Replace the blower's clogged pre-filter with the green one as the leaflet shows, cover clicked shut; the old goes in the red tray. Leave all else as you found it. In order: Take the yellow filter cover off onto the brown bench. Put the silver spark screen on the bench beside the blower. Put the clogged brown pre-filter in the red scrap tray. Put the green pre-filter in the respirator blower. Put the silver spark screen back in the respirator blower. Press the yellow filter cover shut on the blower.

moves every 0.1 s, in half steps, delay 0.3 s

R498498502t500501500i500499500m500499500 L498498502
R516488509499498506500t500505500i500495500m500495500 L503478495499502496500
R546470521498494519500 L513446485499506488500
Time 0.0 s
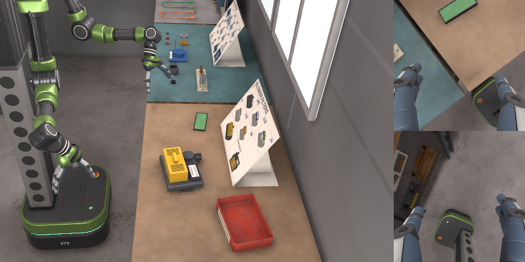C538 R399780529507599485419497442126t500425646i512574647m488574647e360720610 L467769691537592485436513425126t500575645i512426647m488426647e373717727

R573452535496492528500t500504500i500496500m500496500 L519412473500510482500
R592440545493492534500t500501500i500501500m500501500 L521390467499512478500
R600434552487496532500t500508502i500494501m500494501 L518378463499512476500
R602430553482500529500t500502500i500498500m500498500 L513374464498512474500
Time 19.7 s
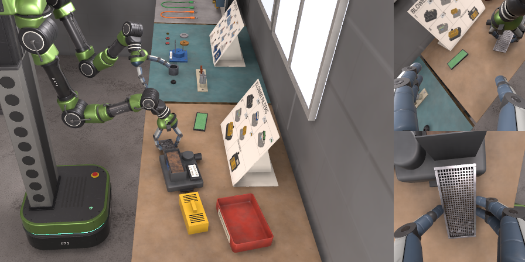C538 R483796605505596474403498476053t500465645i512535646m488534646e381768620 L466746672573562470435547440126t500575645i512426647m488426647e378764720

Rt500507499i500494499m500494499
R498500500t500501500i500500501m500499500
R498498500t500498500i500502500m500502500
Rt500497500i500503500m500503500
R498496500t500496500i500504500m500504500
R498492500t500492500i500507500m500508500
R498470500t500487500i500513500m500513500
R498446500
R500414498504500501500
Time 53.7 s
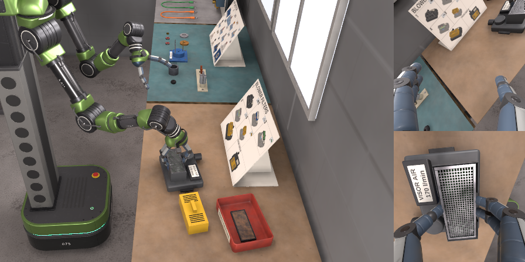C538 R493783567498600498403497475053t500464645i512535646m488535647e404756599 L467746672573562471436547439126t500575645i512426647m488426647e379764719

R498494502t500498500i500502500m500502500
R498472502498500500500t500497500i500504500m500504500
R500448498496500499500t500496500i500504500m500504500
R505432485482500494500t500488500i500512500m500512500
R511436467469500490500t500481500i500519500m500519500
R518456445459498489500t500481500i500520500m500520500
R523476429456498487500t500487500
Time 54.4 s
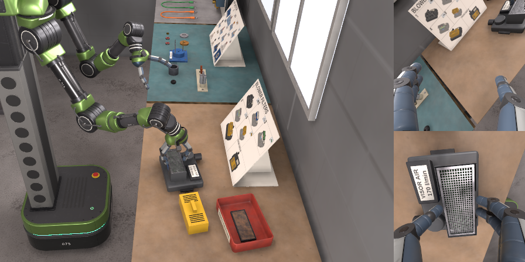C538 R493780566498600497403497475060t500461645i512538646m488538647e404756598 L467747672573562471436547439126t500575645i512426647m488426647e379764719

R527492420456498487500
R529498418456500487500
R529500418454500488500
R529498418454500486500
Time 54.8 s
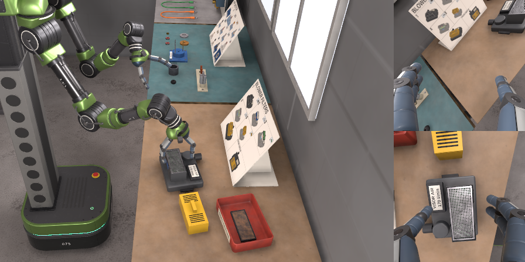C538 R496771557504597476403498475099t500441645i512558647m488558647e406755599 L467746672573562471436547439126t500575645i512426647m488426647e379764719

R529500418454500486500
R529504418454500486500
R527516420454498486500
R524528425456498487500
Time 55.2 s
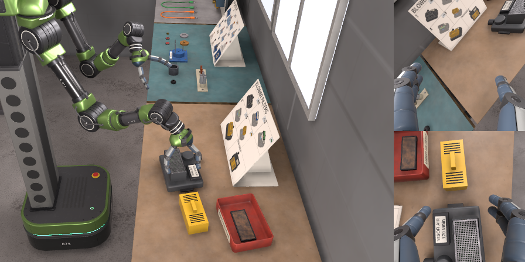C538 R502771542511587451403498475103t500439646i512560647m488560647e406755598 L467746672573562471436547439126t500575645i512426647m488426647e379764719

R518546445462498488500
R511554465471500490500
R503542487482500494500
R500520498
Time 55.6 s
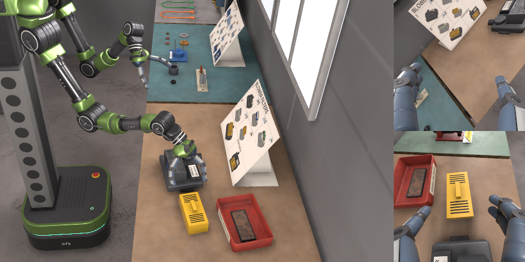C538 R507773526518569430403499475103t500439646i512560647m488560647e405755598 L467746672573562471436547439126t500575645i512426647m488426647e379764719

hold
hold
hold
R502500479500498500500
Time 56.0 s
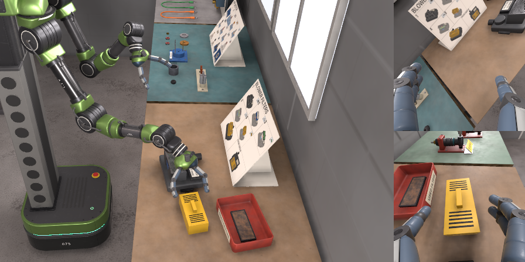C538 R509780522520559421403500475103t500439646i512560647m488560647e403757599 L467746672573562471436547439126t500575645i512426647m488426647e379764719

R508500461
R506500464500498500500
hold
hold
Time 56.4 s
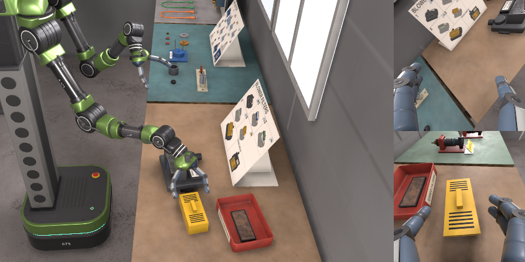C538 R509781520521558421403500474103t500439646i512560647m488560647e403756598 L467746672573562471436547439126t500575645i512426647m488426647e379764719

R498494502
hold
R498500500t500504500i500496500m500496500
R501518496t500505500i500495500m500495500
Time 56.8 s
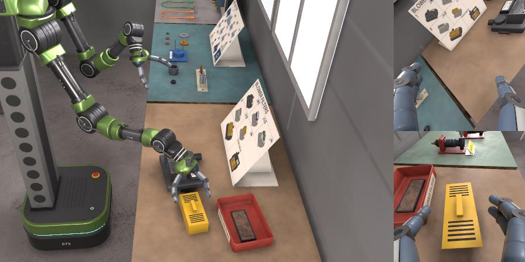C538 R510781516521559422403500474103t500439646i512560647m488560647e405755596 L467746672573562471436547439126t500575645i512426647m488426647e379764719

R502536489t500505500i500495500
R503550485t500505500i500495500m500495500
R502554483t500505500i500495500m500495500
R503548485t500505500i500495500m500495500
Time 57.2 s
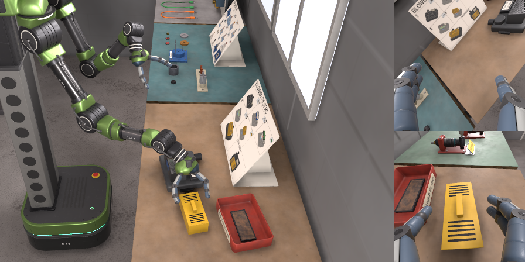C538 R511783516521559422403500474096t500443646i512556646m488556647e405754596 L467746672573562471436547439126t500575645i512426647m488426647e379764719

R501536487t500505500i500495500m500495500
R501520494t500505500i500495500m500495500
Rt500505500i500495500m500495500
Rt500505500i500495500m500495500
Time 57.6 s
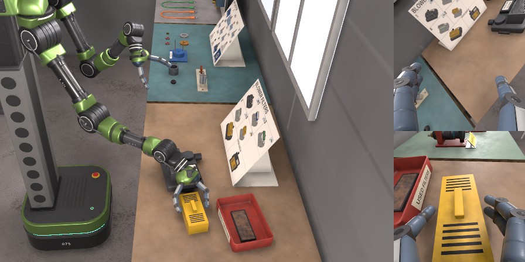C538 R512792512521558422403499474086t500448645i512551646m488551647e407753594 L467746672573562471436547439126t500575645i512426647m488426647e379764719

Rt500505500i500495500m500495500
Rt500505500i500495500m500495500
Rt500505500i500495500m500495500
Rt500501500i500499500m500499500
Rt500513499i500490500m500491500
